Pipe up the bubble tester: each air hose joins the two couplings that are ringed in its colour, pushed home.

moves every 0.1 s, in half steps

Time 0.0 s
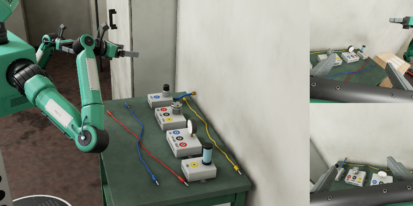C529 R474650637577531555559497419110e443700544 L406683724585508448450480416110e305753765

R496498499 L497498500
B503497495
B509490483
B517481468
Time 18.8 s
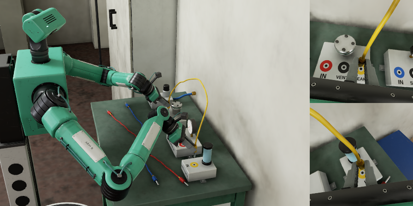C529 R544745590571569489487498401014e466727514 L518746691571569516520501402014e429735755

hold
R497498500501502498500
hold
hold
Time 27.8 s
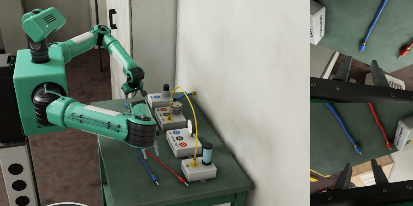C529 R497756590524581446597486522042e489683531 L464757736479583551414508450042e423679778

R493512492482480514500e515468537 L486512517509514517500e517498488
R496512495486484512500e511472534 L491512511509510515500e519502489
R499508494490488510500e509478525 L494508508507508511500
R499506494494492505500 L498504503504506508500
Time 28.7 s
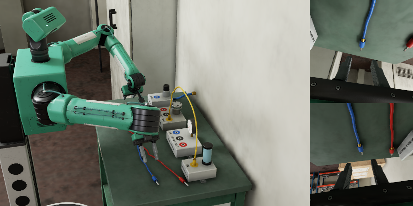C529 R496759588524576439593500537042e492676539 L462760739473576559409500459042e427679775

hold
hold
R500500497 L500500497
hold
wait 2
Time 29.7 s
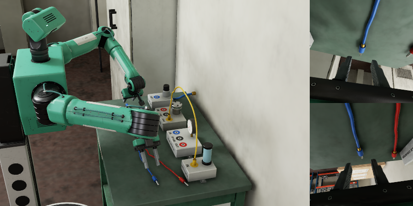C529 R498767584525576440592500538042e491680536 L461767742473576559409499458042e427682775

R506552472 L491550518
R504536482 L493534512
R502520491 L495522506
R499512494 L496512502
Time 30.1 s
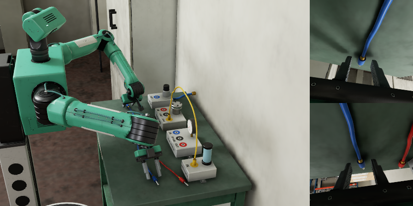C529 R500776580525576440592501539042e490684534 L460776745473576559409500458042e426687776

L499504502
hold
R499498502 L498498499
hold
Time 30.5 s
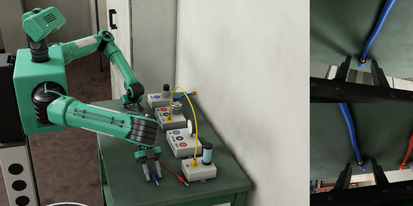C529 R500777579525576440592500539042e490685534 L460777745473576559409500458042e426687776

hold
hold
R500500497501500498460 L497498500500500500460
R498500496501500498460 L496500502500500500460
R498500496500500500464 L497500500500500500461
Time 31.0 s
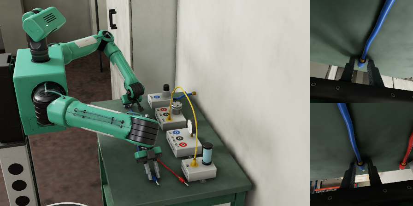C529 R500777579525576441592500539015e490685533 L460777745473576559409500458017e426687776

hold
L500498500
hold
hold
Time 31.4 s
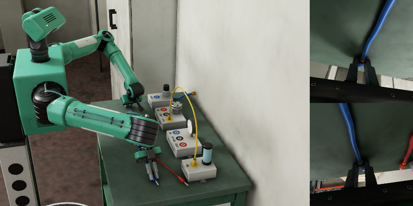C529 R500777579525576440592500539014e490685533 L460777745473576559409500458014e426687776

R499498502 L498496499
R498490503505504496500 L500490497499496494500
R498480506512510494500 L502480497498490486500
R500468510519514492500 L504466498496482479500
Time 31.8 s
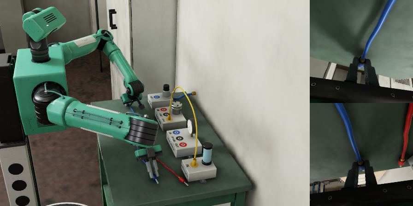C529 R500774580524579444594495534014e489684531 L461774745475578557412506453014e424686777

R502458514524518488500 L507458501492478474500
R505454519525522487500 L511456506492478471500
R508454522525522487500 L513456513494478472500
R514456524527520488500 L516456515494476472500
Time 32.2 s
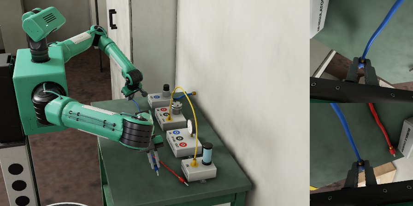C529 R502764585524587457597481516014e485680524 L464764747483586548425521438014e415682783

R515458527527520488500 L519456518492476471500
R517458531527522488500 L521456519492478471500
R520458533525522487500e495484496 L522458520494478472500
R522460537525522487500 L524460521494478472500
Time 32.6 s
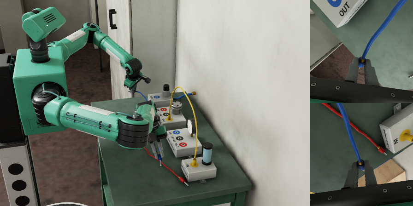C529 R506755592527592470595470495014e482677520 L469755751495591542443531424014e406680787

R522462543527520488500 L527462521492476471500
R523466546527520488500 L529466518493476469500e471490511
R525468550525522487500 L528468516495478471500e481488505
R525470552525522487500 L529470515494478472500e484496505
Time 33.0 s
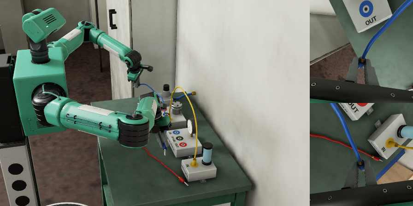C529 R512748603531594484590465472014e483677521 L476748756508592537465538414014e399678790

R524472557527520488500 L533472513492478471500
R522476560527520488500 L533478510492478471500
R523478561528520486500 L532478507492476471500
R522482563527520485500 L534482506495478471500
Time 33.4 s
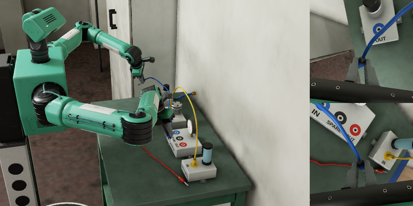C529 R518743616539592498580465451014e485677525 L483743758522591534490537408014e396678791

R521486564525522487500e521506539 L534484501495478471500
R520490566527522488500 L534488499492478471500
R518492568527520488500 L532492497492478471500
R517494566527520485500 L531494496492476471500
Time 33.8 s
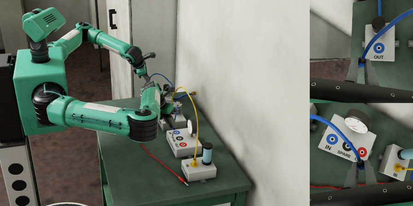C529 R522741632548588509567470432014e490680534 L491741758536586535514532406014e396680791

R516496563527522485500 L532498492492476471500
R515502562527520488500 L530502491495478471500
R515504559527520488500 L529502489495478471500
R511506554528522486500e512526540 L524506488492478471500e512510497
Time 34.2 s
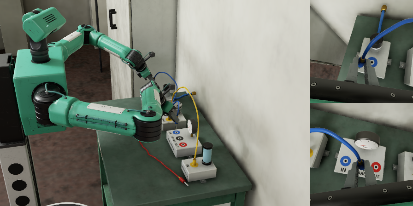C529 R526742646558580517552480417014e493686543 L498742757548579538537522410014e398683790

R509508547527522485500 L521508489492478471500
R509510540525520487500 L517510491494476472500
R508512532527520488500 L515510491494478472500
R504510521523518490500 L511510493494482475500
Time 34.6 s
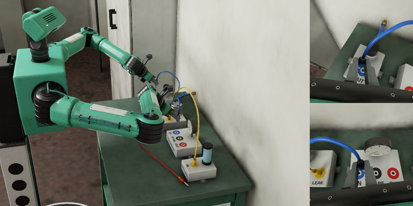C529 R528745655568570522537493407014e495693550 L502745755557570543555507417014e401686789

R500508510517514491500 L505508496496484479500
R499504504512510491500 L501504498498490486500
R500504500508506496500 L500502497499494492500
R498502499504502498500
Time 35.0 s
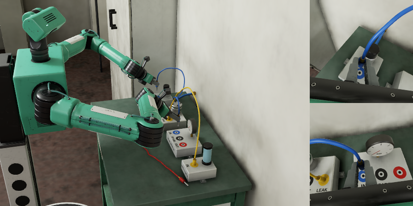C529 R529746656572565522530500405014e495698551 L503747755560566546561500421014e402690789

hold
hold
hold
hold
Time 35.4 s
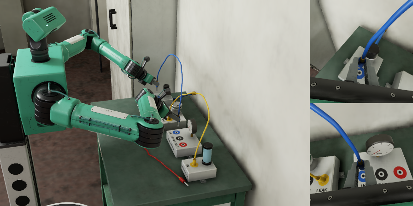C529 R529746656572565523530500405014e495698551 L503747755560566546561500421014e402690789

hold
hold
hold
hold
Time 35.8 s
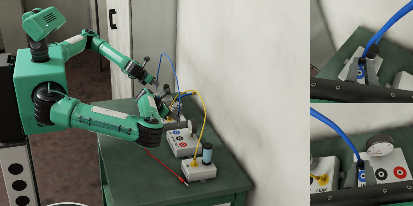C529 R529746656572565523530499405014e495698551 L503747755560566546561500421014e402690789

hold
hold
hold
hold
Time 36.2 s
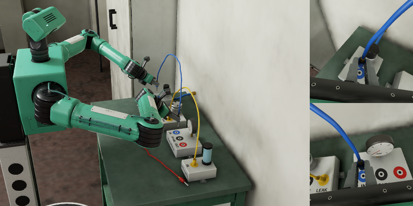C529 R529746656572565523530499405014e495698551 L503747755560566546561500421014e402690789

hold
hold
hold
hold
